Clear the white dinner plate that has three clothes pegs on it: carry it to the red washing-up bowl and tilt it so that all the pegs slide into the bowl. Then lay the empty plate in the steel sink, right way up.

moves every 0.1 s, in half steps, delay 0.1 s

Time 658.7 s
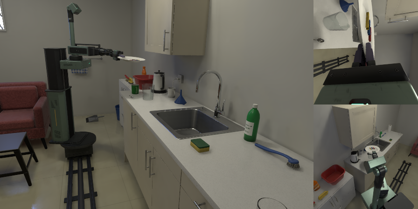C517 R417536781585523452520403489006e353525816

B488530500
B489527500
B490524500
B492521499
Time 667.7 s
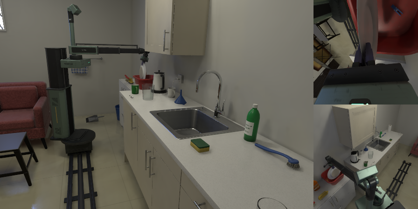C517 R455572948476597491590526534005e442524944

R466508489508500473500
R447504482510500472500
R446502480513500470500
R448498479514500467500
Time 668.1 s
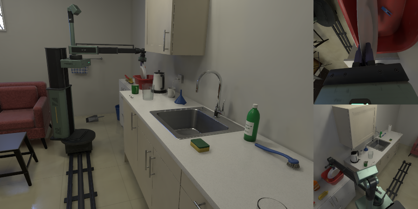C517 R448573945497600499594503535005e422524937

R446494480513500465500
R444490480511500466500
R442486478511500466500
R441480476513500465500
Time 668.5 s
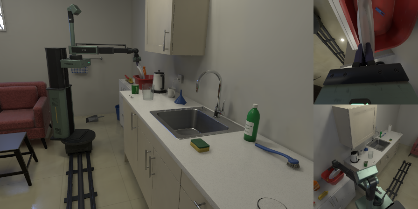C517 R436572941522597508591476534005e398524928

R440476475513500465500
R445474467511504466500
R450474457512510468500
R455472439511516469500
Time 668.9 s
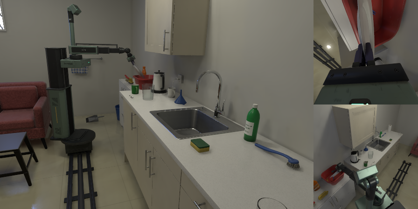C517 R424567934547587516582450529005e374524918

R459472427508520473500
R465472415505524475500
R470474407505528478500
R473478401502530482500
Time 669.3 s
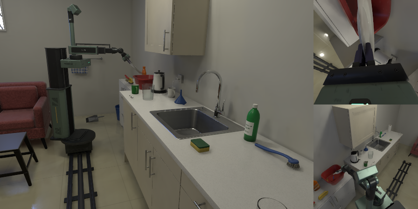C517 R415561917565575511574434512005e357524905

R473480398501532483500
R475480397500532486500
R477482396498532487500
R474486395498534489500
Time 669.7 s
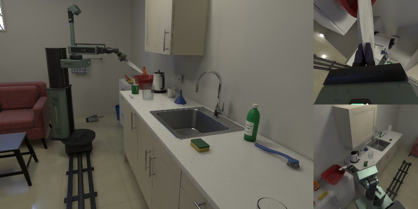C517 R410557894573568494567426494005e348524893

R472488396498536489500
R471488397498536489500
R469488398497534492500
R467490399496534493500
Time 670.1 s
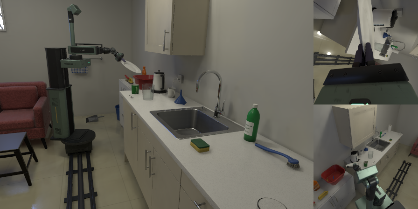C517 R403555871572563473559423478005e342524883

R465490403497536495500
R462492406497536495500
R461492408497536495500
R461494416498532497500
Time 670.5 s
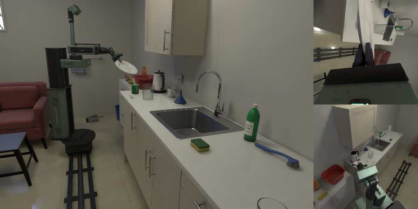C517 R395555850563562453550421464005e339524874

R464494428496528498500
R468494440496526498500
R475494454498520497500
R487494473498510497500
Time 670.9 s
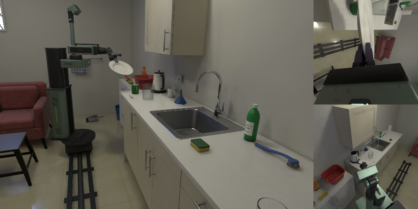C517 R388554835552561441541421454005e337524868

hold
hold
R498494501496500498500
hold
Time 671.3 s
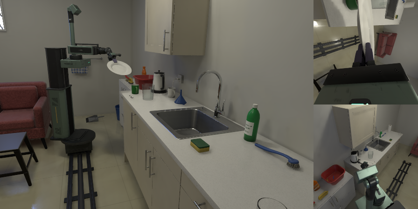C517 R387554833551561439539421453005e337524868

R500494500495500496500 B501497500
B503493500
B505488500
B507483500
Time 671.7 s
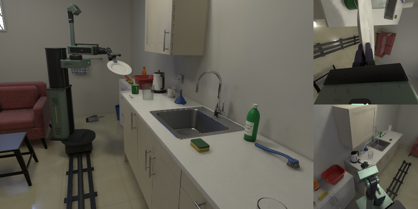C517 R388554830552560439539420454005e338525865

B509478500
B510473500
B512468500
B515464499
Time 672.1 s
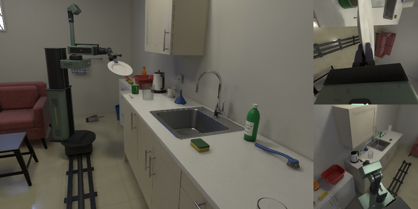C517 R392554818552560439539420454005e342525853

B517460499
B517457500
R497494499 B519453500
B521449500
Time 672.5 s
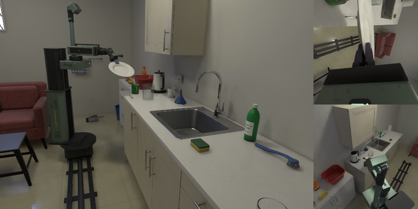C517 R399554799551560439539420454005e349525834

B522446500
B523444500
B524441499
B525438499
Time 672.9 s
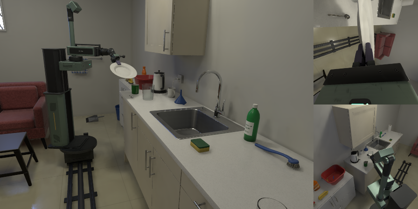C517 R408554773551560439539420454005e359525808

B526436500
B526436500
B527435500
B527433499
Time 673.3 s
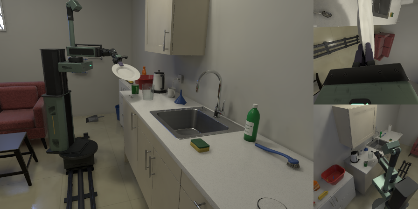C517 R419554744551560439539420454005e369525779

B527432499
B528433500
B528434500
B527434499
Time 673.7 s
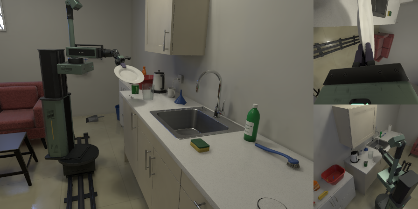C517 R430554713551560439539420454005e381525748

B526435499
B526437500
B525438500
B525440500
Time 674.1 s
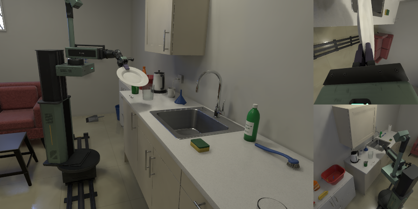C517 R441554684551560439538420454005e391525719

B524443500
B522446500
R497494502495500496500 B521449499
R498494501 B520452499
